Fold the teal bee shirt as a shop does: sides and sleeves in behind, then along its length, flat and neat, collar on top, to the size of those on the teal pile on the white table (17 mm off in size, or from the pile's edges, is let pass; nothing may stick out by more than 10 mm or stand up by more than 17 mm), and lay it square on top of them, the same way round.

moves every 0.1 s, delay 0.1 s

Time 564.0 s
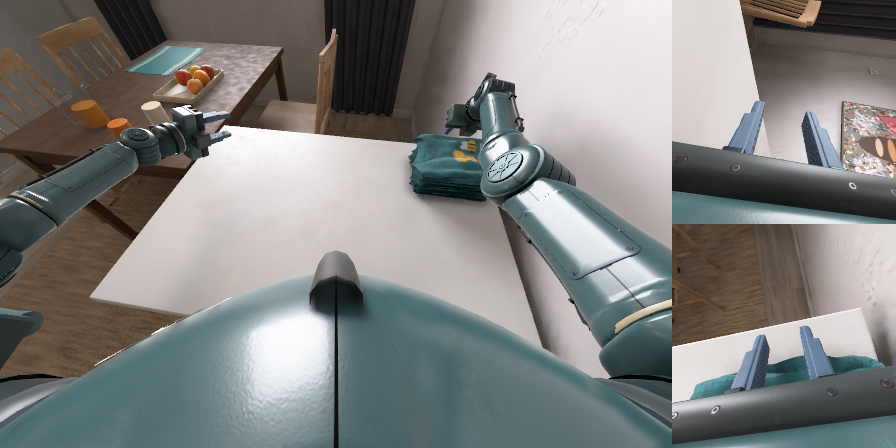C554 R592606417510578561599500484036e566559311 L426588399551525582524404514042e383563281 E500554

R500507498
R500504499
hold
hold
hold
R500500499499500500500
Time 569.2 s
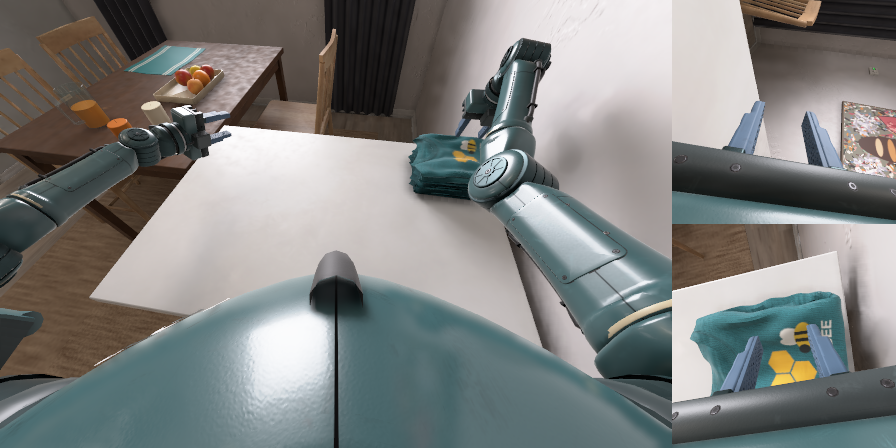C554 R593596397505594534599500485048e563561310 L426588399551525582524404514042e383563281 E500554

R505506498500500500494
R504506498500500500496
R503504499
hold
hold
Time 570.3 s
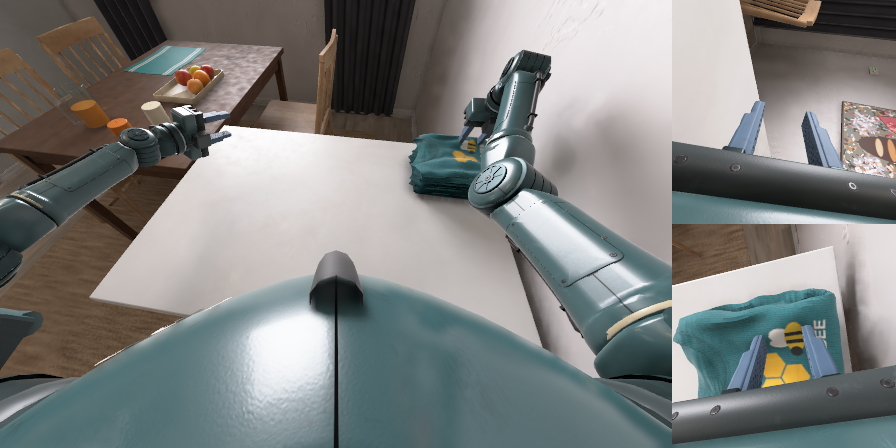C554 R595600397505594534599500485040e564563310 L426588399551525582524404514042e384563281 E500554

R500504502
R500504502
R500504502
R501503503
R501502504
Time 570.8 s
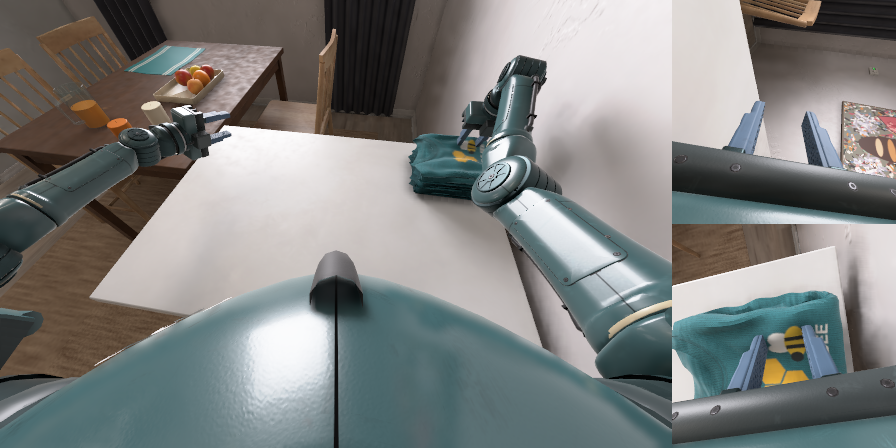C554 R595602398505594534599500485040e565562310 L426588399551525582524404514042e383563281 E500554

R501502504501501500500
R501502504
R500501503501500500500
R500500502
hold
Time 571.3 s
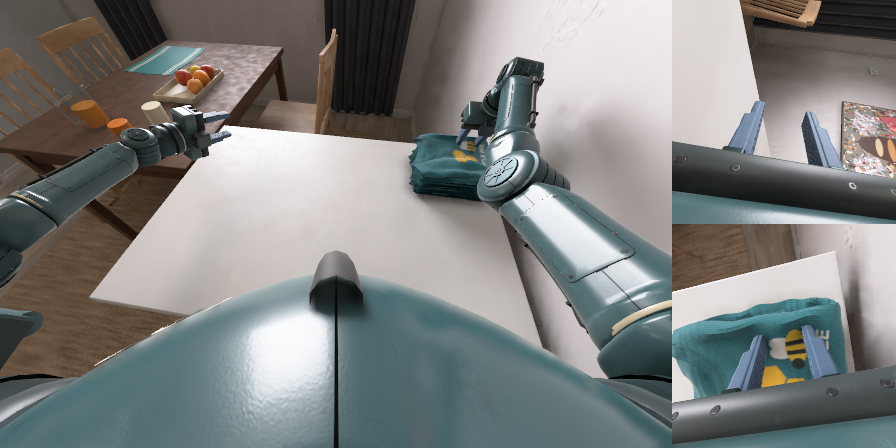C554 R595603400505593535599500484040e566560310 L426588399551525582524404514042e383563281 E500554

hold
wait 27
R501500501
R501500502
R500501502
R500501503501500500500
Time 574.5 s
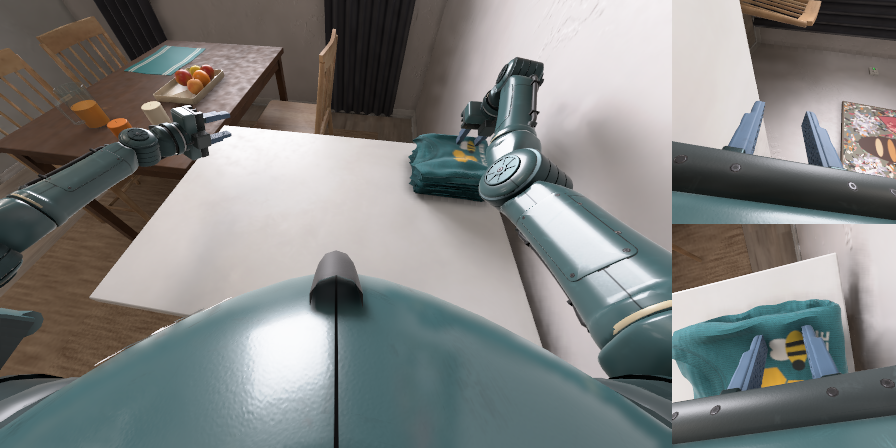C554 R596603400505593535599500484040e566559311 L426588399551525582524404514042e383563281 E500554

R501501503
R501501503501500500500
hold
R500501501
hold
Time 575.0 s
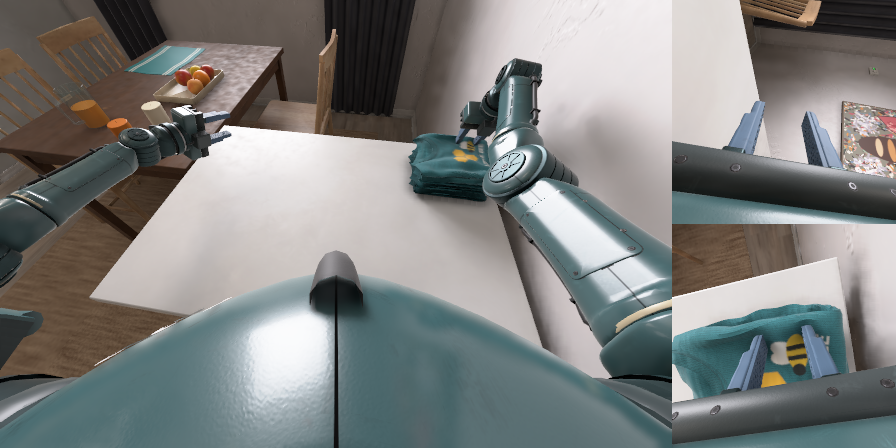C554 R596604402505593537599500484040e567558311 L426588399551525582524404514042e383563281 E500554

R500500501
hold
hold
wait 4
R500498500
R500495500
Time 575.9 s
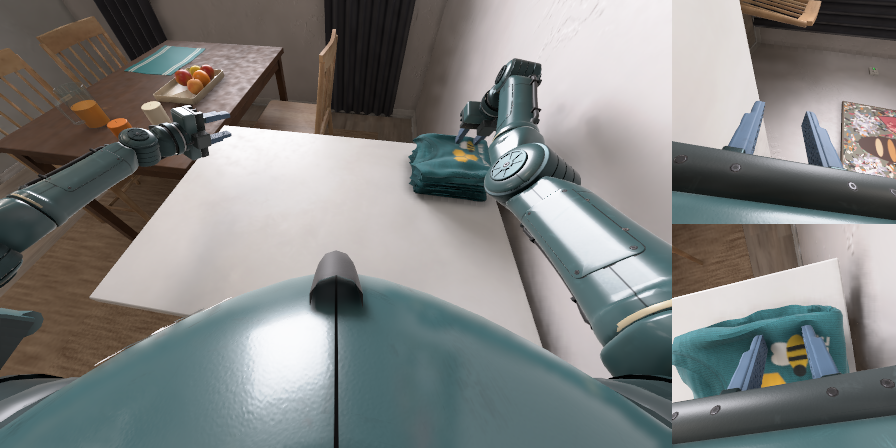C554 R596604402505593537599500484040e567558311 L426588399551525582524404514042e383563281 E500554

R500492500
R500490500500500499505
R500489500
R499490500500500500518
R497490498
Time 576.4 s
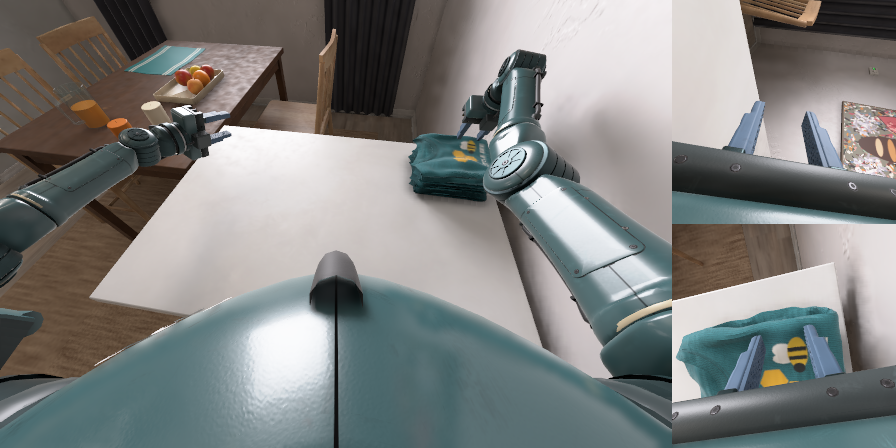C554 R596599402506593537599500484050e567557311 L426588399551525582524404514042e384563281 E500554

R495491497499500501516
R493492496
R492492496499500500508
R493495496
R495496497
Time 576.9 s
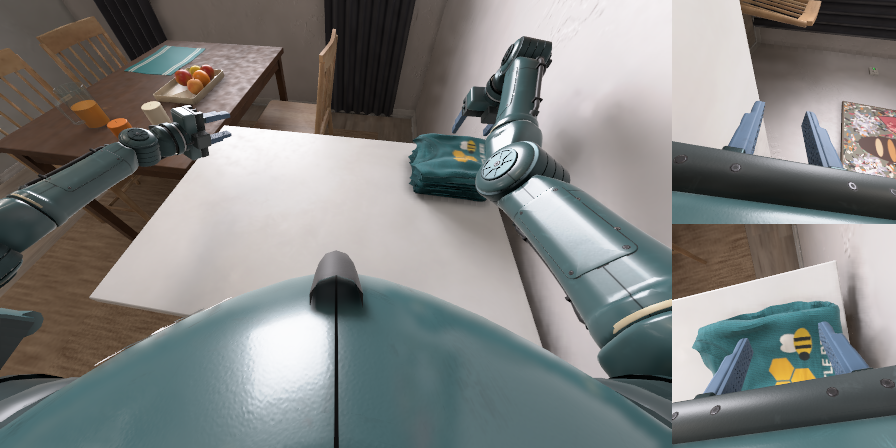C554 R593594400506593536599500484075e563558311 L426588399551525582524404514042e383563281 E500554

hold
hold
hold
R501500503501500500494
R501500505502500500500
R502500508503500499494
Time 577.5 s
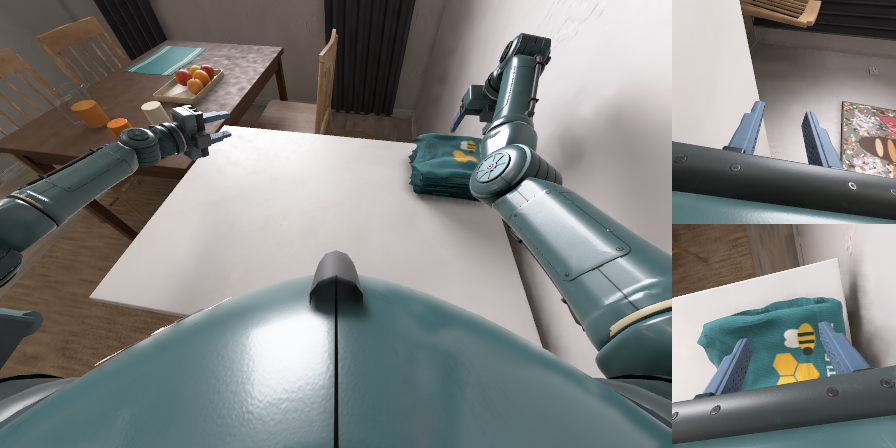C554 R592593400506593536599500484072e563558311 L426588399551525582524404514042e384563281 E500554

R503500511504500499494
R504501513505500499494
R503502513506500499494
R502501513506500499494
R503501513506500499494
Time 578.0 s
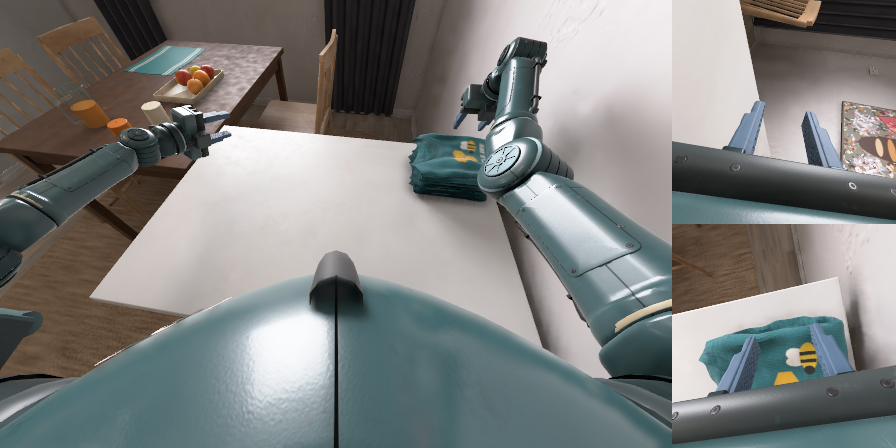C554 R593594406507589544599500484054e565556312 L426588399551525582524404514042e383563281 E500554

R503502514506500499494
R503504514507500499494
R502505515507500499494
R502507513507500499494
R502508509506500499494
